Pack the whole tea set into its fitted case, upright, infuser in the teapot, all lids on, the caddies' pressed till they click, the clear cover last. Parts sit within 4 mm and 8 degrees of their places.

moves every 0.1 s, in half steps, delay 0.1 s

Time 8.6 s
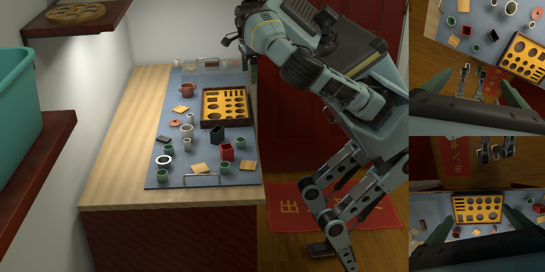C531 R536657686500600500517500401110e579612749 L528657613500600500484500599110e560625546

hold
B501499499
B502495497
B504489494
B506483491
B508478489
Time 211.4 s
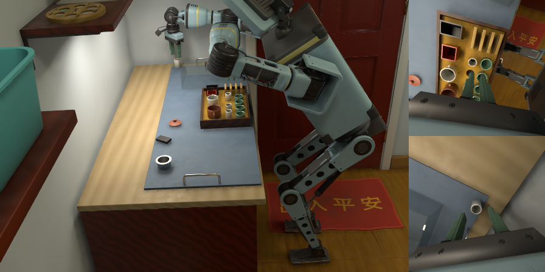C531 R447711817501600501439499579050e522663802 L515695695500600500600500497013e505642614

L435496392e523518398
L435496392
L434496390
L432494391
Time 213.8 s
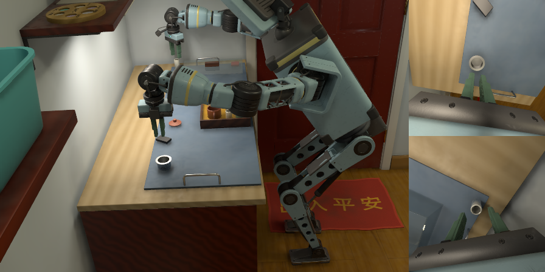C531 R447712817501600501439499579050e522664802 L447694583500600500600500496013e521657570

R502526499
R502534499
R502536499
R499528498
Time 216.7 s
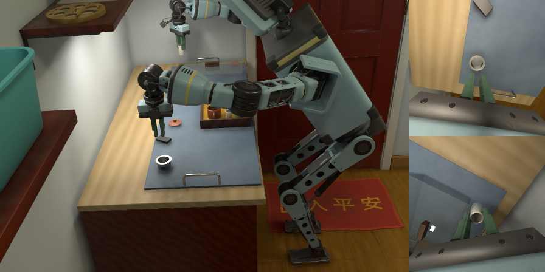C531 R458695796500600502439499579027e531656810 L446694583500600500600500496013e521657570

R559498380
R559500380
R557500381
R556500379e480482477
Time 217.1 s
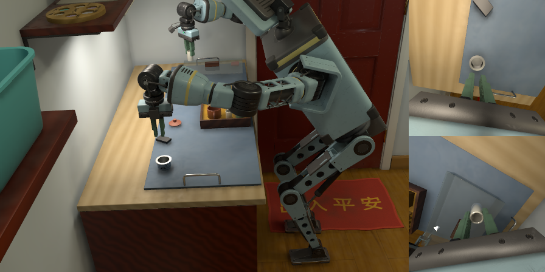C531 R470694770500600501439499579027e533656811 L446694583500600500600500496013e521657570

R556500379
R556500379
R556502379
R557500381
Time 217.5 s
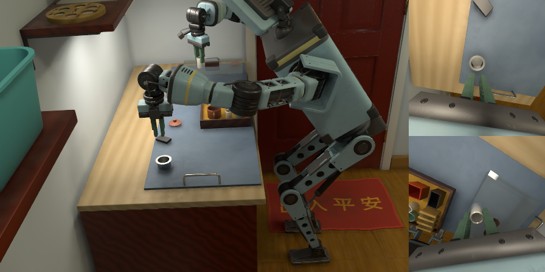C531 R480694748500600501439499579027e527652805 L446694583500600500600500496013e521657570

R557500381e461472435
R557498381
R555498382
R555500382
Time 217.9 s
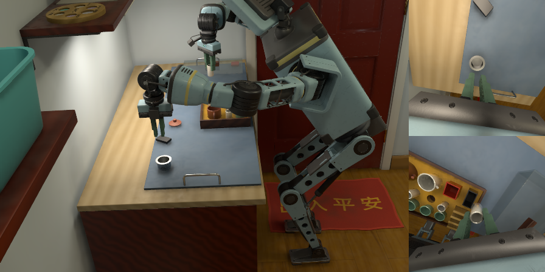C531 R494694719500600501439499579027e519647791 L446694583500600500600500496013e521657570

R555502382
R551522391
R546548403e476500413
R532568431
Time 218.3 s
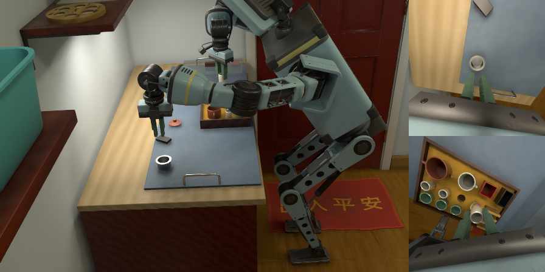C531 R506695694500600501439499579027e511643770 L446694583500600500600500496013e521657570

R518572462
R506558485
R500536496
R500518500
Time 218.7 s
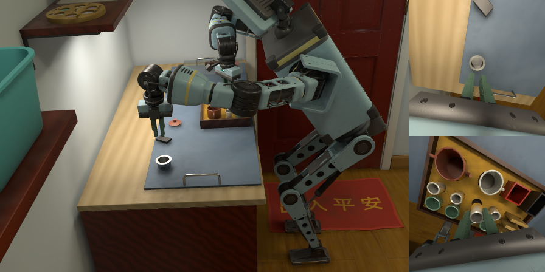C531 R510708684500600501439500579027e508648760 L446694583500600500600500496013e521657570

hold
hold
R498500501
hold
hold
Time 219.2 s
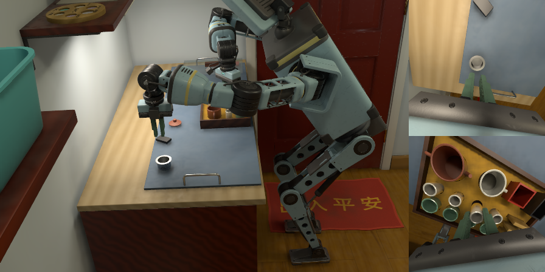C531 R510712684500600500439500579027e507649760 L446694583500600500600500496013e521657570

hold
R497502499
R496504500
R496508500
R498510501
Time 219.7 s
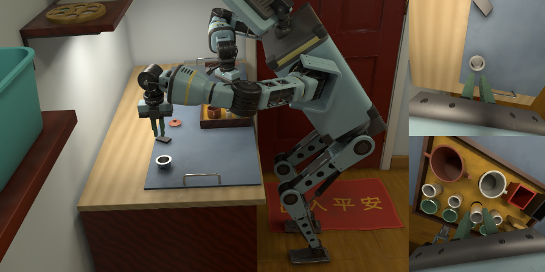C531 R510712684500600500439500579027e507650760 L446694583500600500600500496013e521657570

R500512500
R500512500
R502512499
R502510499
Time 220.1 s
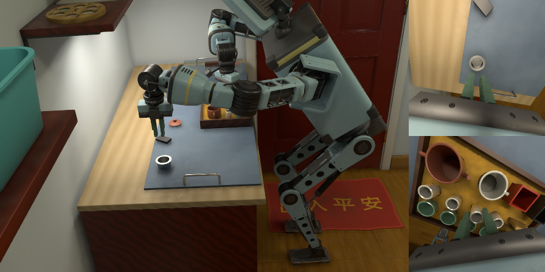C531 R510715684500600500439500579027e507651760 L446694583500600500600500496013e521657570

R500512500
R498512501
R500512500
R500510500
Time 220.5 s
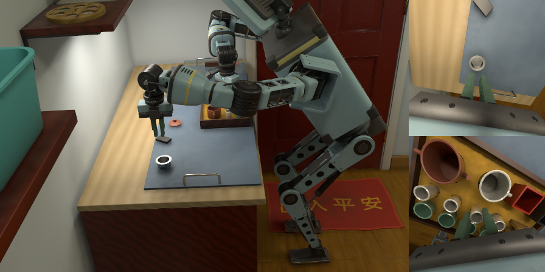C531 R510717684500600500439500579027e506652760 L446694583500600500600500496013e521657570

R500506500
hold
R500502500
hold
R500502500500500500515
hold
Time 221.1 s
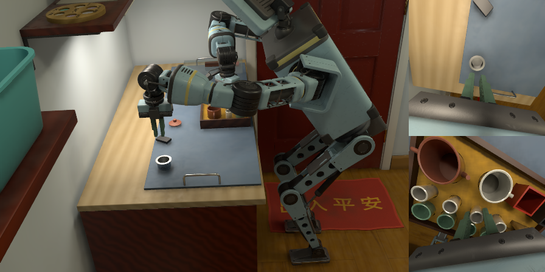C531 R510718684500600500439500579027e506653760 L446694583500600500600500496013e521657570

hold
hold
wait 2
R500484500 L500514500500500500540
R499466503 L500532500500500500540
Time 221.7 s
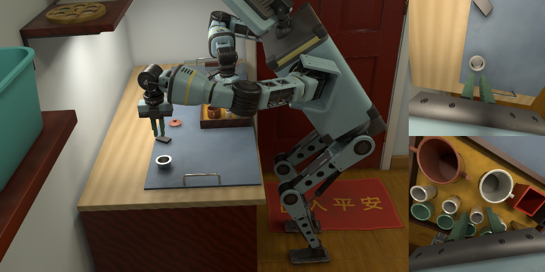C531 R510719684500600500439500579042e506653760 L446694583500600500600500496013e521657570

R497444515 L499554498500500500540
R494430531 L499568498500500500540
R490430560 L500570500500500500535
R487442587e530478586 L500562500e504520491
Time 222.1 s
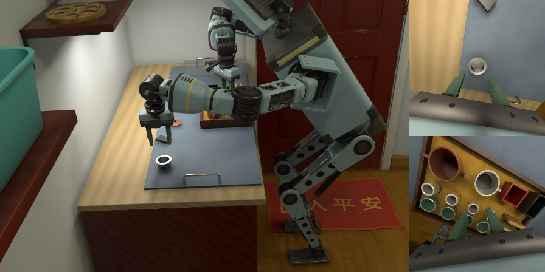C531 R509708687500600500439500579042e508648764 L446704583500600500600500496060e521662568

R482460607e537490603 L501544502
R480478615e543502604 L501524502
R481486616 L500510500
R481488616
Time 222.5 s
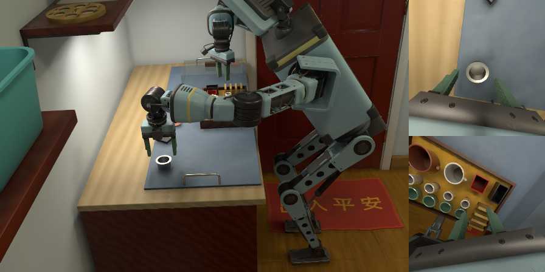C531 R505698708500600500439500579042e516646785 L446714584500600500600500496081e522665567

R481488616
R479486617
R481486616e569516578
R481488616e572514570
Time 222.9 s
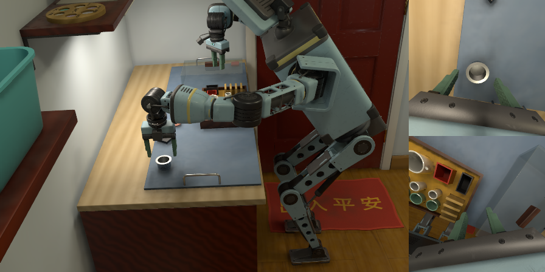C531 R501696734500600500439500579042e528651805 L446714583500600500600500496081e522665567

R481488616 L500500500
R480488615
R481492605500502500500
R484498589
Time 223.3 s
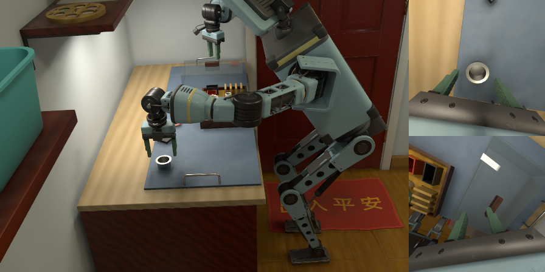C531 R497693759500600500439500579042e543655818 L446714583500600500600500496081e522665567

R488508564
R493516541
R496512518
R498504505
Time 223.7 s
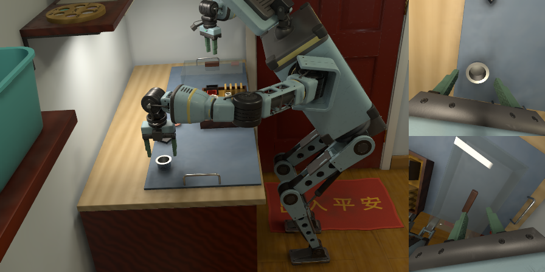C531 R495694774500600499440501580042e550659823 L446714583500600500600500496081e522665567

hold
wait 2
L501508502
L501518502
L501524502
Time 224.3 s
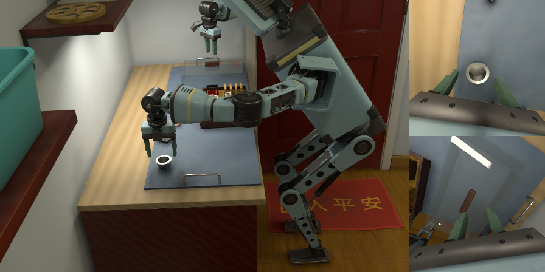C531 R494695775500600500440500580042e550659824 L446715584500600500600500496081e522665567

L500524500
L500518500
L500512500
hold
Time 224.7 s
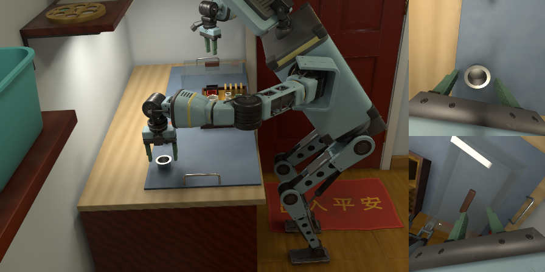C531 R494695775500600500440500580042e550659824 L446720584500600500600500496081e522667566

hold
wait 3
L500500500500500500460
L500500500500500500460
L500500500500500500460
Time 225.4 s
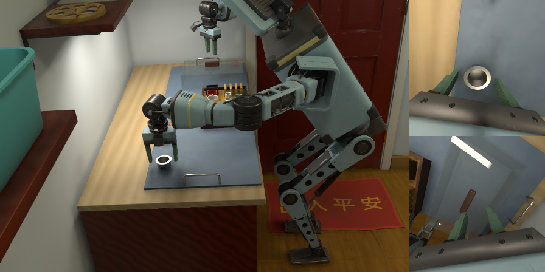C531 R494695775500600500440500580042e550659824 L446720584500600500600500496079e522668566

L500500500500500500460
L500500500500500500490
L500500500500500500490
L500500500500500500490
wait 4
L501488502
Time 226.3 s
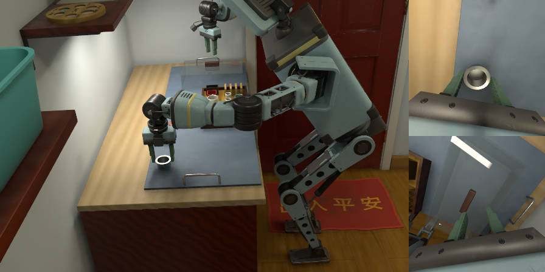C531 R494695775500600500440500580042e550659824 L446720584500600500600500496057e522668566

L504472507
L514454520
L524446539
L540450567
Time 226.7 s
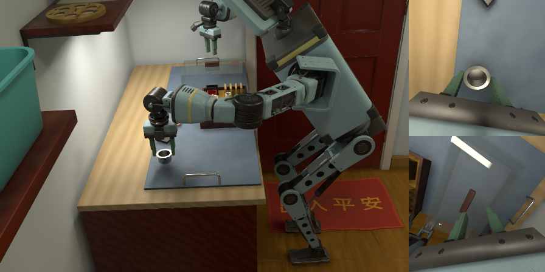C531 R494695775500600500440500580042e550659824 L448713587500600500600500496057e523666566

Re500500500 L555462589e513480490
L563472600e507480496
L564480606e503486501
L565484608e495490507
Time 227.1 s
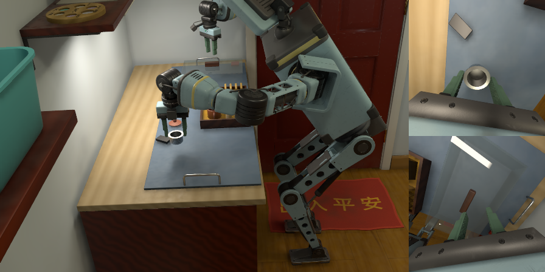C531 R494695775500600500440500580042e550659824 L460706606499600499600501496057e525662564

L565484608e487486517
L564482606
L564484606
L564484606
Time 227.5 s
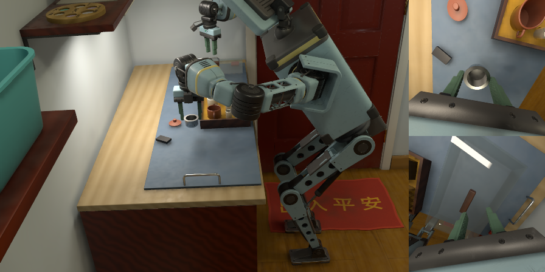C531 R494695775500600500440500580042e550659824 L474702628499600499600501496057e523659567

L563484607e469472547
L563486604
L560490599
L549504583
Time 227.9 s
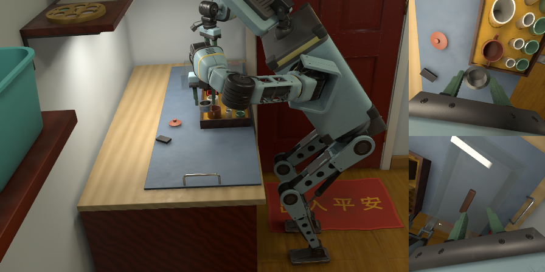C531 R494695775500600500440500580042e550660824 L486699648500600500600500496057e516654577

L537516562
L521522534
L508518514
L502512503500500500500
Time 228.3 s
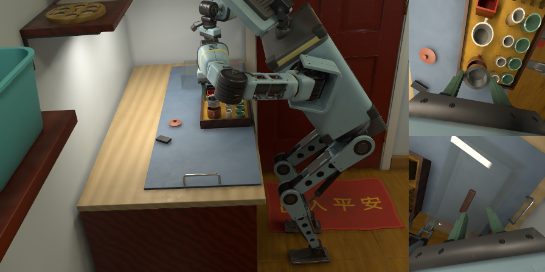C531 R494695775500600500440500580042e550660824 L495702662500600500600500496057e511653586

hold
hold
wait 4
L497502499
L496504500
